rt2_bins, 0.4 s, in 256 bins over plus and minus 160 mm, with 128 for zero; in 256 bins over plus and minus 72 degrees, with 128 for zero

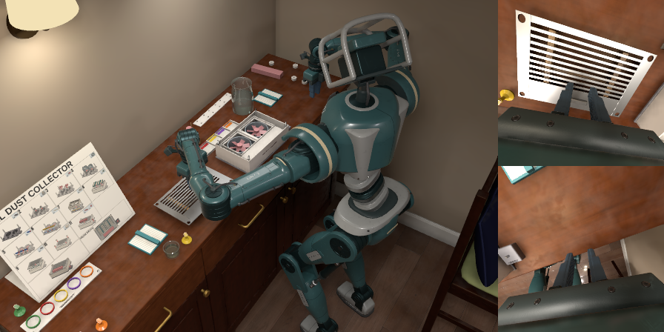R 425 -250 92, 0 0 -100, 6 -100 0, 25. L 381 416 71, 0 -1 -100, 24 -97 1, 28. Base. Camera -692 1093 1359, 54 -47 -70, -68 -73 -4

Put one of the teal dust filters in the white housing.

0 128 128 128 128 128 128 197 117 201 118 128 128 130 189 128 128 128
